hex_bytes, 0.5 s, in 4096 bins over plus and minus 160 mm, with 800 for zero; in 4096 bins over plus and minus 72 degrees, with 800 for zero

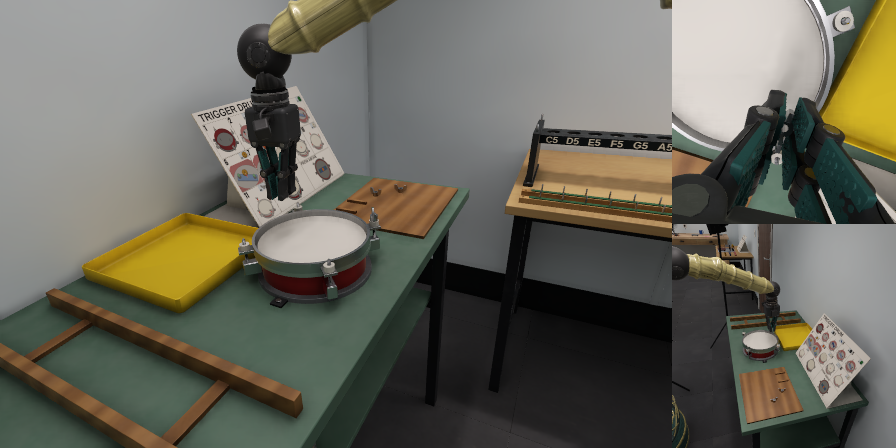R -118 266 714, 0 100 0, -92 0 38, 9. Base. Camera 417, -3 44 90, 100 6 0

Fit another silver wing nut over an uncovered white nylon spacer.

C3D9A78A4800800800FFF800800800
